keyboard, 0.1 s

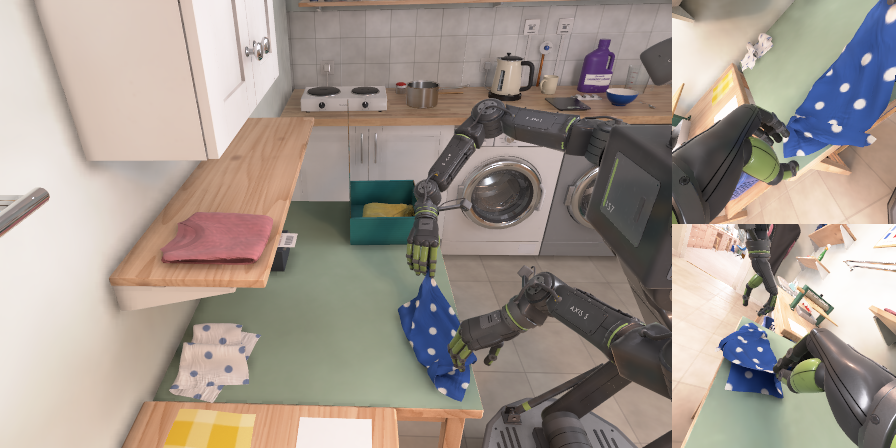R 221 697 924, -4 91 -41, -23 -41 -88, 0, tips 14 46 123, 22 50 126, 4 42 122, -13 47 122, -28 49 109. L 271 726 664, 0 100 0, 98 0 -18, 38, tips 15 -20 124, 21 -73 126, 4 -73 126, -12 -74 122, -28 -75 109. Base. Camera 1625, -1 51 86, 100 3 0

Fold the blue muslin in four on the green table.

R> a10 r2 s1 i1 e1 L> a2 r1 s1 e1
